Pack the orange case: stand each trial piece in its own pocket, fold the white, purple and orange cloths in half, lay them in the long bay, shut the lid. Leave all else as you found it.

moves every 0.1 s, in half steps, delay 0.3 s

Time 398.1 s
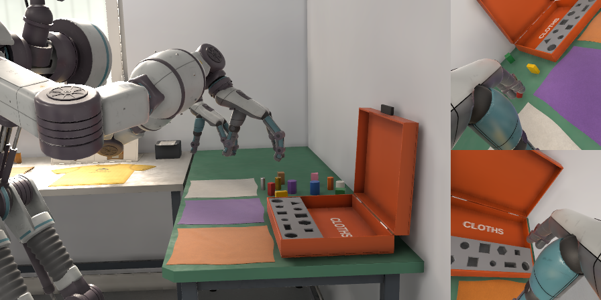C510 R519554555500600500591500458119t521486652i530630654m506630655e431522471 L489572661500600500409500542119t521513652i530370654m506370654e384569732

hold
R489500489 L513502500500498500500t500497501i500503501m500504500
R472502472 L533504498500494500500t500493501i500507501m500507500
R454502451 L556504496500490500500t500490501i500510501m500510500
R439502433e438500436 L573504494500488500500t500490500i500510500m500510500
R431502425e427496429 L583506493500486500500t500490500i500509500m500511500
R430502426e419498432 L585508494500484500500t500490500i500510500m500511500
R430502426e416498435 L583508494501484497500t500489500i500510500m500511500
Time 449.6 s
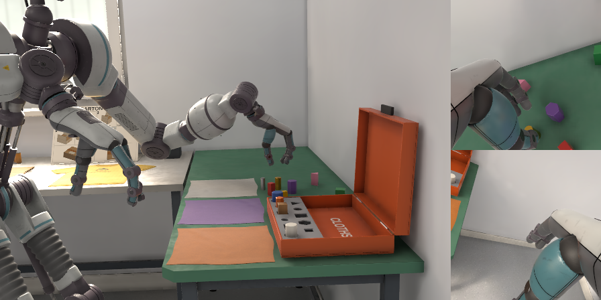C510 R443556477500600500591500459119t521486652i530630654m506630655e318499430 L546584667500600499409499459036t522470653i530413654m505414655e434571717

hold
hold
hold
L500514500
L500530500
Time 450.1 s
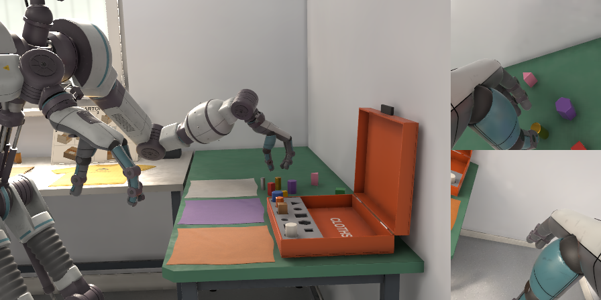C510 R443556477500600500591500459119t521486652i530630654m506630655e318499430 L547590672500600500410500457036t522470653i530413654m505414655e429572719

L499544498
L499548498
L498542501
L500528500
L500514500
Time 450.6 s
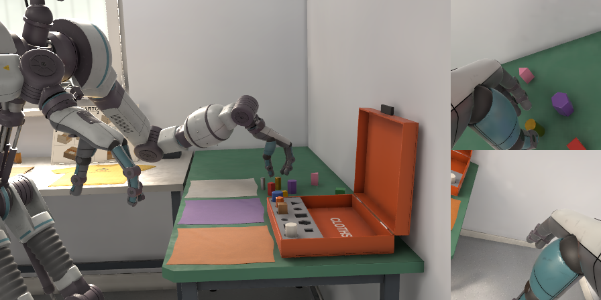C510 R443556477500600500591500459119t521486652i530630654m506630655e318499430 L546598672500600500410500457036t522470653i530413654m505414655e427575718

hold
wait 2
Lt500496500i500502500m500504500
Lt500495500i500504500m500506500
Lt500495500
Lt500496500i500504500m500506500
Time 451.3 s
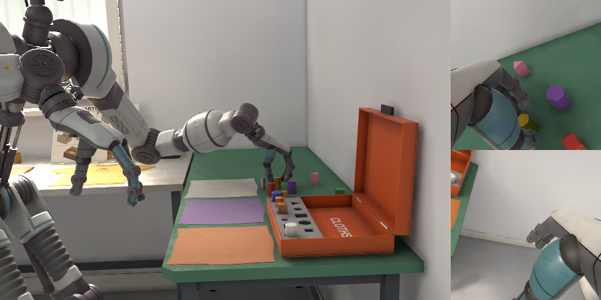C510 R443556477500600500591500459119t521486652i530630654m506630655e318499430 L546602672500600500410500457036t522470653i530413654m505414655e425576717

Lt500496500i500504500m500506500
Lt499496500i500504500m500506500
Lt499496500i500504500m500506500
Lt500499500i500504500m500506500
Lt500501500i500504501m500501500
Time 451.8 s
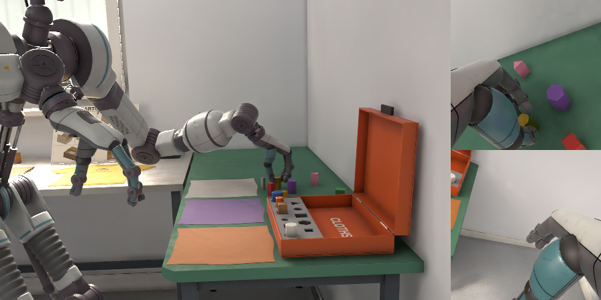C510 R443556477500600500591500459119t521486652i530630654m506630655e318499430 L546602672500600500410500457020t522463653i530420654m505424655e425576717

Li500504500
Li500505500
Lt500498499i500502499m501502499
Lt500493499i500503499m501503499
Lt500492498i500503499m500503499
